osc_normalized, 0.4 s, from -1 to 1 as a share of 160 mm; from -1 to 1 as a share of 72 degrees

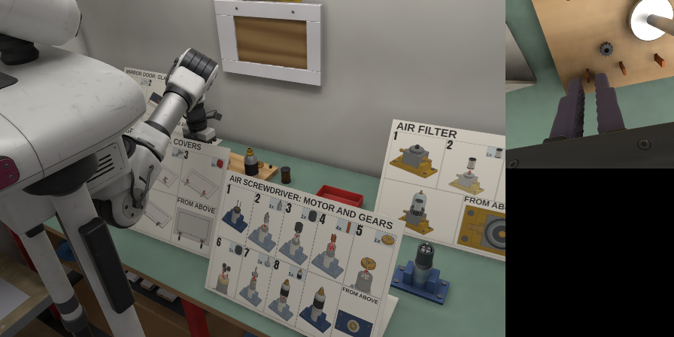R 744 330 866, 0 0 -100, 7 -100 0, 13. Base. Camera -69 -676 1638, 61 58 -55, 65 -76 -9

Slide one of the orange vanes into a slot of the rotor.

[0.003, 0.000, -0.009, 0.000, 0.000, 0.000, 1.00, 0.000, 0.000, 0.000]
